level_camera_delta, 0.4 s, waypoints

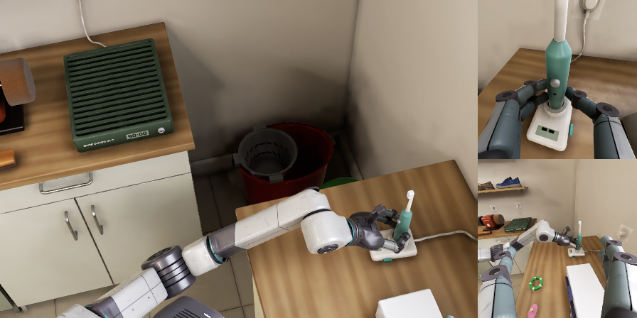R 238 1119 429, -15 21 97, 99 3 15, 126, tips 0 -75 146, 12 74 147, -12 74 147. L 307 1356 769, 80 51 31, 36 1 -93, 22, tips 0 19 145, 12 -20 146, -12 -20 146. Camera 1442, -4 81 59, 100 5 0

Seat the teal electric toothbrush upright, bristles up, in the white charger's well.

R500500500500500500500 L500500500500500500510t500506500i500494500m500494500
